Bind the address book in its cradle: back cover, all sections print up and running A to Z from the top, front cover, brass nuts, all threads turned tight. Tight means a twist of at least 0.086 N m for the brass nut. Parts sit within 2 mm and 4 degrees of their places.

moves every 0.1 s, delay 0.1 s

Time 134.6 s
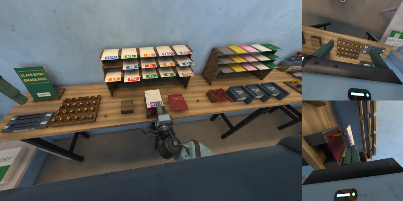C549 R506601337486500599500400500001e584619256 L394553297500600499401499486110e355529238 E492549

hold
hold
R500501501
R501502502
R501505502
R501509501
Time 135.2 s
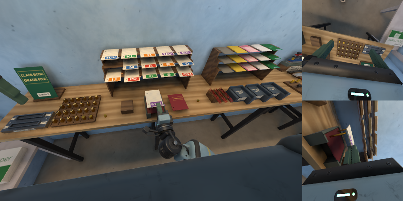C549 R506601338486500599500400500001e584619256 L394553297499600499401499486110e355529238 E492549

R500514500
R500517499
R500519499
R500518500e496505485
R500511500e495505486
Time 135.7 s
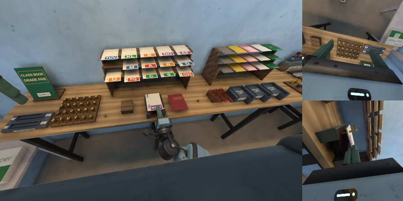C549 R507610338486500599500400500001e585620253 L394553297499600499401499486110e355529238 E492549

hold
R500500500
hold
R500500500500500500510
R500500500500500500507
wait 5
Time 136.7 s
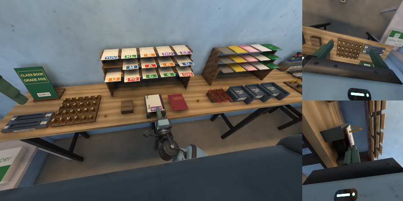C549 R507612338486500599500400500005e583621250 L394553297499600499401499486110e355529238 E492549

R500500500
R500500499
R501500494
R502500488
R502500485
R502498485
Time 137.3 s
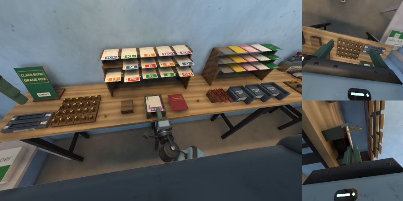C549 R507612335486500599500400500006e584621248 L394553297500600499401499486110e355529238 E492549

R498491490
R493483496500500500521e494501504
R487470499e485502511
R481462501e476503515
R473460509e464504521
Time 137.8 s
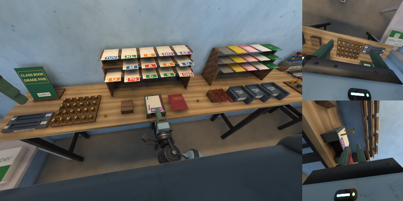C549 R504604331486500599500400500027e582622248 L394553297499600499401499486110e355529238 E492549

R466465518501500500500e457501527
R463471525e455497530
R462474528e455492531
R461476529e455489530
R462477529e458486528
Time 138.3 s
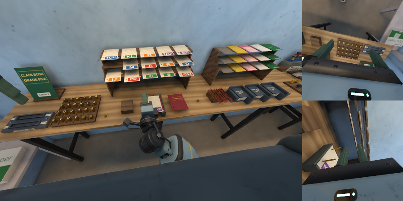C549 R489588339486500599500400500027e559621262 L394553297499600499401499486110e355529238 E492549

R462477529e459482527
R462477529e461479525
R462477529e461475524
R462478529e462473522
R462478530e464470521
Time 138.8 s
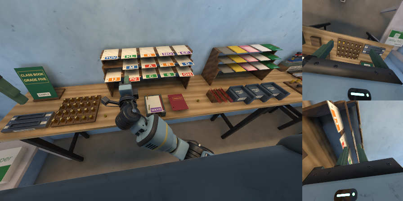C549 R466574357486500599500400500027e537611276 L394553297499600499401499486110e355529238 E492549

R463479532e467466522
R469483534e478462527
R477489536e485463526
R485494537e491465525
R490497536e493468521
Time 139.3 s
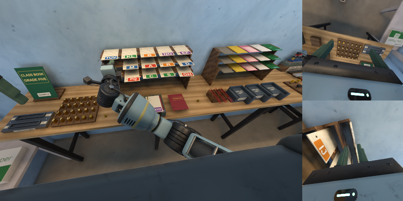C549 R449564374486500599500400500027e522592289 L394553297499600499401499486110e355529238 E492549

R495500529e495476513
R498501520e498483509
R500502510
R501501504
hold
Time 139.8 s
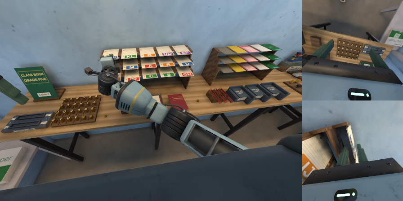C549 R446563387486500599500400500027e519580296 L394553297499600499401499486110e355529238 E492549

hold
hold
R500501500500500499472
hold
R500500500500500500500
hold
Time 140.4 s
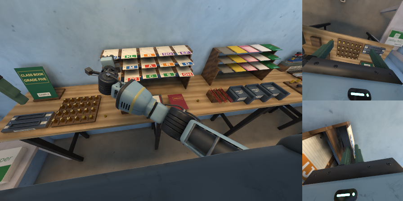C549 R446563387486500599500400500013e519580296 L394553297499600499401499486110e355529238 E492549

hold
hold
R500498499
R501493498
R502490492
R503493483
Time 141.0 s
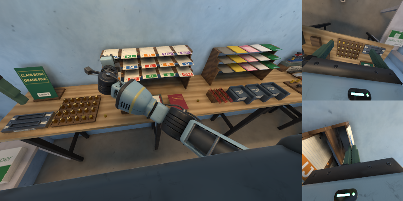C549 R446562387486500599500400500001e519580296 L394553297500600499401499486110e355529238 E492549

R509497474
R520498469e522525496
R530499467e529528496
R537500466e533528494
R539500466e533527492
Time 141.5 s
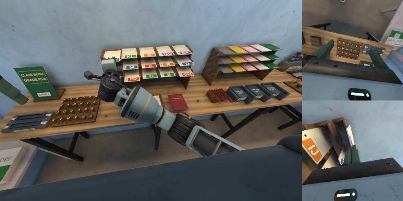C549 R454560373485500599500400500001e528591294 L394553297500600499401500486110e355529238 E492549

R540499467e533524491
R541505469e534523489
R541512472e536523486
R540521476e538523483
R539527479e541522480
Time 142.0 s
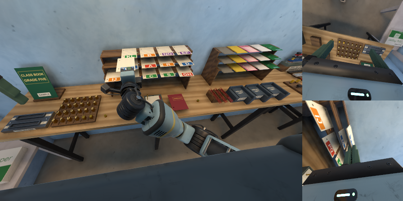C549 R475562355485500599500400500001e546604288 L394553297500600499401500486110e355529238 E492549

R538530481e543519478
R538531481500501501500e544516476
R538531481e545513473
R538531482e546509472
R532532484e541506473
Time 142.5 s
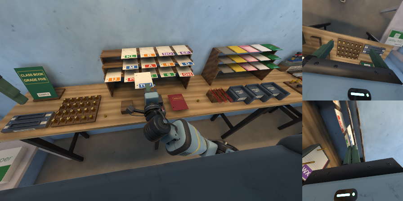C549 R495578344486500599500400500001e570614276 L394553297500600499401500486110e355529238 E492549

R523532487e532504476
R514531491e521503480
R507532494e513503483
R503529496e507503487
R501521498e503502492
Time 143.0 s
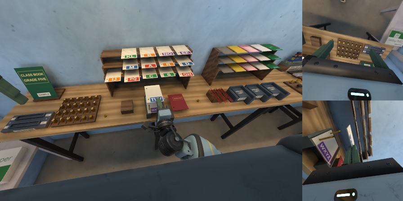C549 R506595338486500599500400500001e585616264 L394553297500600499401499486110e355529238 E492549

R500513499
hold
hold
hold
hold
hold
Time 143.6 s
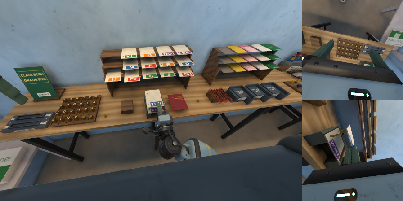C549 R506601337486500599500400500001e586617261 L394553297499600499401499486110e355529238 E492549

R500501501
R501502502e499502494
R501505501e498504489
R500508500e498505489
R499512499e499504490
R500516500e498505487
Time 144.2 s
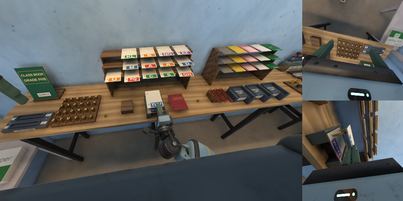C549 R507603338486499599500400499001e585618258 L394553297499600499401499486110e355529238 E492549

R500517500e496506483
R500517499e497505486
R500510499e499502494
R500504500e500501498
hold
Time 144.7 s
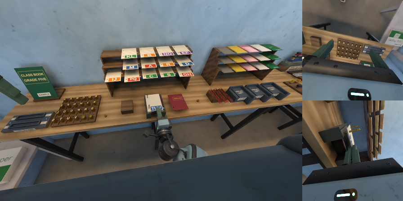C549 R507611338486500599500400500001e584620252 L394553297499600499401499486110e355529238 E492549

hold
R500500500500500500510
R500500500500500500507
hold
hold
R500500499
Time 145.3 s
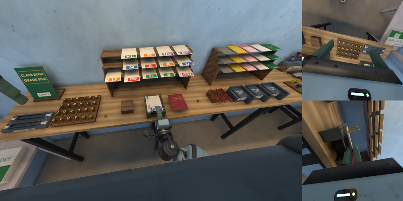C549 R507611338486500599500400500006e584620252 L394553297499600499401499486110e355529238 E492549

R501499494
R502499488
R502500486
R502499487
R503491492
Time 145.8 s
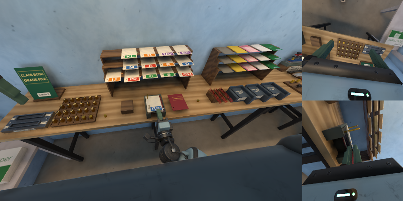C549 R507611334486500599500400500006e585621249 L394553297499600499401499486110e355529238 E492549

R505482497500499500521
R508470503e507495510
R512464508e508494516
R517467520e510491521
R521476532e514487524
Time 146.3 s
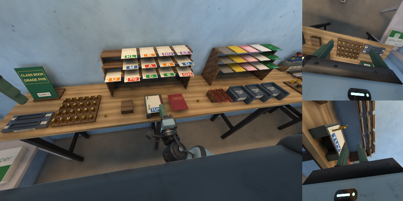C549 R510601332485500599500400500027e588619251 L394553297499600499401499486110e355529238 E492549

R524481541
R524486544e509490516
R524488546e505492514
R522489545e500494514
R517490545e497493518
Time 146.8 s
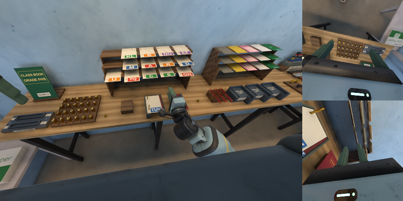C549 R522590351485500599500400500027e594613261 L394553297499600499401499486110e355529238 E492549

R509494542e495492522
R503496540e492491524
R499499537e490492523
R498499528
R498500518
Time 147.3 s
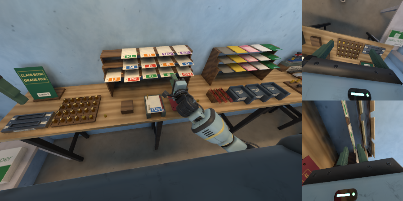C549 R528585376485500599500400500027e591609273 L394553297499600499401499486110e355529238 E492549

R498500508
hold
hold
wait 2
R499499499
R498498498500500500472
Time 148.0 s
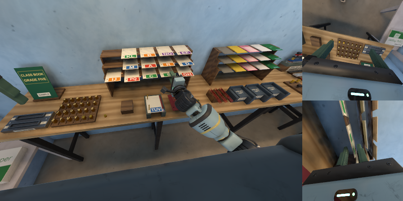C549 R527585381485500599500400500027e589608276 L394553297499600499401499486110e355529238 E492549

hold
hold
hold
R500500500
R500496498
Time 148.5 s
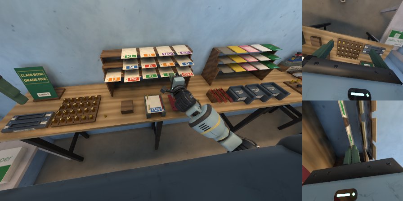C549 R527585380485500599500400500001e589608276 L394553297499600499401499486110e355529238 E492549

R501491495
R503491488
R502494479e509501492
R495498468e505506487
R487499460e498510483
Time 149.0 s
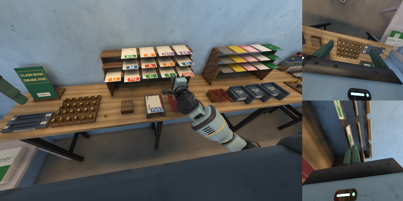C549 R527582373485500599500400500002e591608274 L394553297500600499401499486110e355529238 E492549

R479499456e490514482
R475498456e484515483
R473500456e480516483
R475499459e479515483
R479502466e482512485
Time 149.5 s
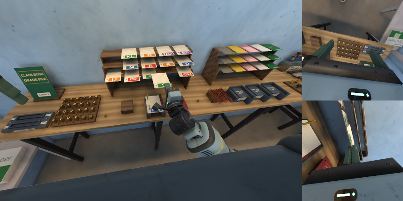C549 R515582350485500599500400500001e586615265 L394553297500600499401499486110e355529238 E492549

R483505474
R488507485
R492508491
R494516494
R496525494e504503487
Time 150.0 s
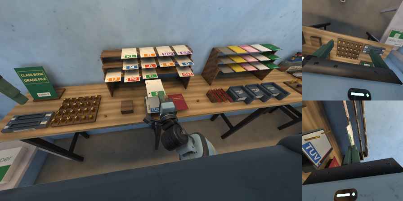C549 R508584340485500599500400500001e579620258 L394553297499600499401499486110e355529238 E492549

R498530495e508502486
R500531496
R500525498
R500517498
R500508499
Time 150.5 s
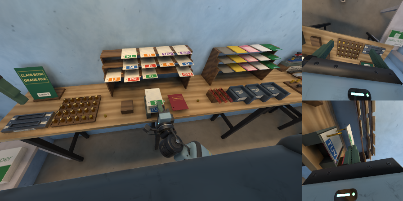C549 R507599338485500599500400500001e581621251 L394553297499600499401499486110e355529238 E492549

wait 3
R500500500
hold
hold
R500501501
R501503501
R501506501
R500509500
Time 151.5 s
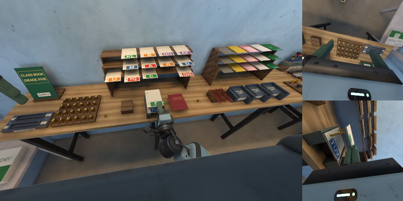C549 R507601338485500599500400500001e581622249 L394553297499600499401499486110e355529238 E492549

R500512500
R500514499e502500498
R500516500e503500499
R500515500
hold
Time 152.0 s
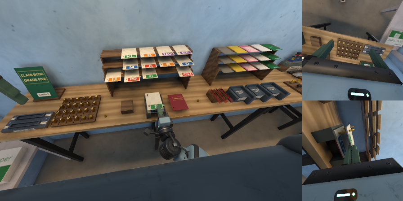C549 R507608338485500599500400500001e582622248 L394553297499600499401499486110e355529238 E492549

R499503499
hold
hold
R500500500500500500510
R500500500500500500507
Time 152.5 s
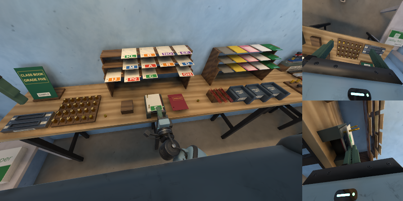C549 R507610338485500599500400500001e582622247 L394553297499600499401499486110e355529238 E492549

hold
hold
R501500501
R507499501
R513499500
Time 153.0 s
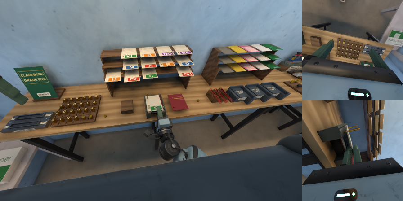C549 R507610338485500599500400500006e582622247 L394553297499600499401499486110e355529238 E492549

R520500500e513497487
R526500500e512498478
R522500499e509499479
R514498499e505500486
R508488500e499501490
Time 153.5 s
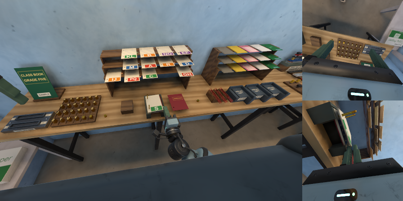C549 R517610338485500599500400500006e588621240 L394553297500600499401499486110e355529238 E492549

R505477501500500500521e495502494
R505466505e497501507
R507460512e501498523
R508461525e502494536
R508468537e501491543
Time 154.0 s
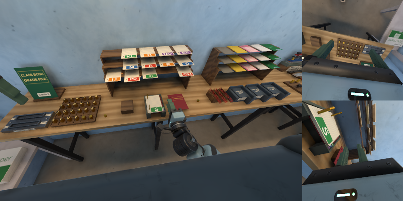C549 R521596340485500599500400500027e588621242 L394553297500600499401499486110e355529238 E492549

R508472544e500488545
R509473545e500486544
R508474545e500484542
R507476545e498482540
R505480544e496483536
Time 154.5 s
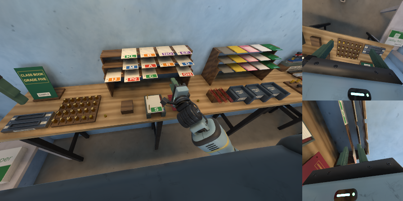C549 R525581362485500599500400500027e588614265 L394553297499600499401499486110e355529238 E492549

R502487542e493485530
R498493539e489487526
R496495536e488488523
R496499527e490492516
R497500517500500500500e493495510
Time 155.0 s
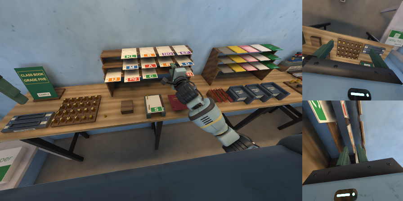C549 R526574384485500599500400500027e584606281 L394553297499600499401499486110e355529238 E492549

R499500508
hold
hold
hold
hold
R500501500500500500472
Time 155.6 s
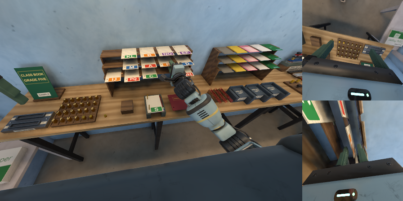C549 R526573389485500599500400500027e582605284 L394553297499600499401499486110e355529238 E492549

hold
hold
hold
hold
hold
R500497499
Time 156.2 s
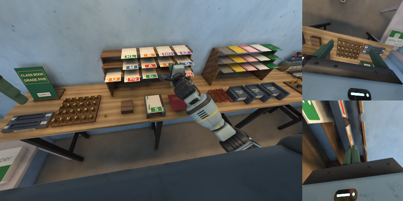C549 R526574389485500599500400500001e582605283 L394553297499600499401499486110e355529238 E492549

R500492497
R501490490
R503493479
R500497467e509507486
R492498456e504511482
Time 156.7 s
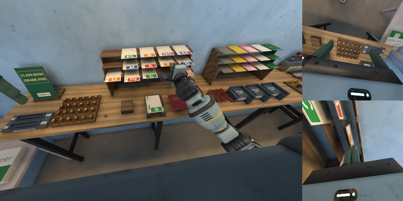C549 R526571382485500599500400500001e584606282 L394553297500600499401499486110e355529238 E492549

R485499450e496515480
R481499447e491517480
R479503449e487517478
R478510451e485518474
R477520456e485519469
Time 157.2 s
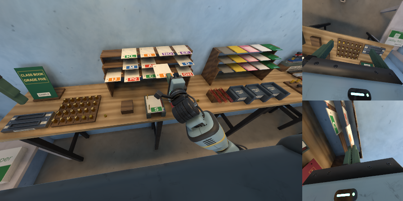C549 R517572356485500599500400500001e582613271 L394553297500600499401499486110e355529238 E492549

R478530462e488518465
R481535470e493514466
R486535479e499510470
R492536486e503506475
R497535493
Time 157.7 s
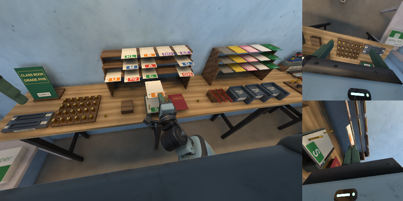C549 R508586340485500599500400500001e577621254 L394553297500600499401499486110e355529238 E492549

R499532496
R500524498
R500514499
hold
hold
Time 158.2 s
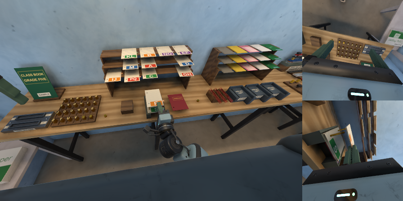C549 R507601338485500599500400500001e579623246 L394553297499600499401499486110e355529238 E492549

R500500500
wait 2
R501501500
R501502500
R501505500
R501508500e504499500
R500512500
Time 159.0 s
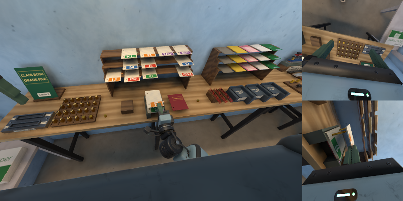C549 R507602338485500599500400500001e579623246 L394553297499600499401499486110e355529238 E492549

R500513500
R500515500
R500513500
R500509500
hold
